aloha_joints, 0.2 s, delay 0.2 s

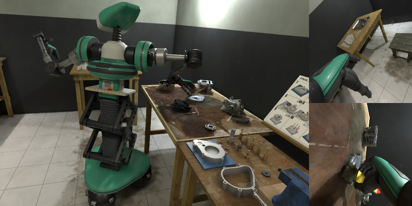R joints 14 96 -40 129 16 -87 65, 354 -511 57, -26 -69 -67, 93 -36 1, 37, tips 14 19 124, 20 71 125, 4 72 125, -12 66 122, -28 67 109. L joints -9 52 81 90 69 -108 -40, 242 677 227, 0 0 -100, -100 0 0, 96, tips 15 12 123, 21 -106 124, 4 -106 125, -13 -107 122, -28 -104 102. Torso joints 201. Base. Camera -1135 -585 581, 89 22 -39, 27 -96 6
[-0.155, 0.904, 1.422, 1.572, 1.202, -1.885, -0.696, 1.00, 0.015, 0.012, 0.123, 0.021, -0.106, 0.124, 0.004, -0.106, 0.125, -0.013, -0.107, 0.122, -0.028, -0.104, 0.102, 0.247, 1.681, -0.701, 2.259, 0.288, -1.510, 1.127, 0.38, 0.014, 0.019, 0.124, 0.020, 0.071, 0.125, 0.004, 0.072, 0.125, -0.012, 0.066, 0.122, -0.028, 0.067, 0.109, 0.201, 0.000, 0.000, 0.000]

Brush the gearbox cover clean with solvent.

[-0.155, 0.904, 1.421, 1.574, 1.202, -1.885, -0.695, 1.00, 0.015, 0.012, 0.123, 0.021, -0.106, 0.124, 0.004, -0.106, 0.125, -0.013, -0.107, 0.122, -0.028, -0.104, 0.102, 0.225, 1.882, -0.835, 2.188, 0.283, -1.249, 1.276, 0.23, 0.017, 0.059, 0.111, 0.020, 0.048, 0.117, 0.005, 0.058, 0.120, -0.012, 0.063, 0.120, -0.028, 0.067, 0.109, 0.201, 0.000, 0.000, 0.000]
